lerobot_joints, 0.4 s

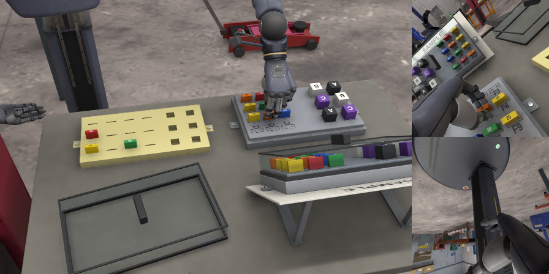R joints 1 53 -86 74 -27 53 -129, 60 -171 684, 5 98 20, -58 19 -80, 96, tips 15 -12 123, 21 106 124, 4 106 125, -13 107 122, -28 104 102. L joints 69 80 -89 88 88 -32 0, 545 491 927, 4 -2 -100, -99 14 -4, 8, tips 15 -34 124, 24 -58 125, 6 -58 125, -10 -43 56, -22 -42 51. Torso joints 747. Base. Camera 1305 80 1666, -68 21 -70, 29 96 0
{"right_j1.pos": 0.7, "right_j2.pos": 52.9, "right_j3.pos": -85.9, "right_j4.pos": 74.1, "right_j5.pos": -27.2, "right_j6.pos": 53.5, "right_j7.pos": -129.0, "right_grip.pos": 100, "right_thumb_x.pos": 15.0, "right_thumb_y.pos": -12.0, "right_thumb_z.pos": 123.1, "right_index_x.pos": 21.1, "right_index_y.pos": 105.7, "right_index_z.pos": 124.2, "right_middle_x.pos": 4.0, "right_middle_y.pos": 106.3, "right_middle_z.pos": 125.3, "right_ring_x.pos": -12.5, "right_ring_y.pos": 106.7, "right_ring_z.pos": 121.6, "right_little_x.pos": -28.2, "right_little_y.pos": 104.4, "right_little_z.pos": 102.2, "left_j1.pos": 69.5, "left_j2.pos": 79.7, "left_j3.pos": -88.8, "left_j4.pos": 87.5, "left_j5.pos": 88.0, "left_j6.pos": -31.5, "left_j7.pos": -0.1, "left_grip.pos": 9, "left_thumb_x.pos": 15.4, "left_thumb_y.pos": -34.4, "left_thumb_z.pos": 124.3, "left_index_x.pos": 24.3, "left_index_y.pos": -57.9, "left_index_z.pos": 125.4, "left_middle_x.pos": 6.1, "left_middle_y.pos": -57.7, "left_middle_z.pos": 125.0, "left_ring_x.pos": -10.4, "left_ring_y.pos": -43.3, "left_ring_z.pos": 55.6, "left_little_x.pos": -22.1, "left_little_y.pos": -41.8, "left_little_z.pos": 51.0, "t1.pos": 746.8, "forward.pos": 0.0, "left.pos": 0.0, "turn_left.pos": 0.0}

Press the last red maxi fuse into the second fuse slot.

{"right_j1.pos": 0.7, "right_j2.pos": 52.8, "right_j3.pos": -85.9, "right_j4.pos": 74.0, "right_j5.pos": -27.2, "right_j6.pos": 53.5, "right_j7.pos": -129.0, "right_grip.pos": 100, "right_thumb_x.pos": 14.9, "right_thumb_y.pos": -12.0, "right_thumb_z.pos": 123.1, "right_index_x.pos": 21.1, "right_index_y.pos": 105.6, "right_index_z.pos": 124.3, "right_middle_x.pos": 3.9, "right_middle_y.pos": 106.3, "right_middle_z.pos": 125.3, "right_ring_x.pos": -12.6, "right_ring_y.pos": 106.7, "right_ring_z.pos": 121.6, "right_little_x.pos": -28.2, "right_little_y.pos": 104.3, "right_little_z.pos": 102.2, "left_j1.pos": 72.0, "left_j2.pos": 81.5, "left_j3.pos": -86.3, "left_j4.pos": 100.8, "left_j5.pos": 73.7, "left_j6.pos": -38.4, "left_j7.pos": 18.4, "left_grip.pos": 16, "left_thumb_x.pos": 15.4, "left_thumb_y.pos": -31.4, "left_thumb_z.pos": 124.3, "left_index_x.pos": 24.3, "left_index_y.pos": -61.9, "left_index_z.pos": 125.4, "left_middle_x.pos": 6.1, "left_middle_y.pos": -61.7, "left_middle_z.pos": 125.0, "left_ring_x.pos": -9.4, "left_ring_y.pos": -39.3, "left_ring_z.pos": 59.6, "left_little_x.pos": -22.1, "left_little_y.pos": -41.7, "left_little_z.pos": 54.0, "t1.pos": 746.9, "forward.pos": 0.0, "left.pos": 0.0, "turn_left.pos": 0.0}
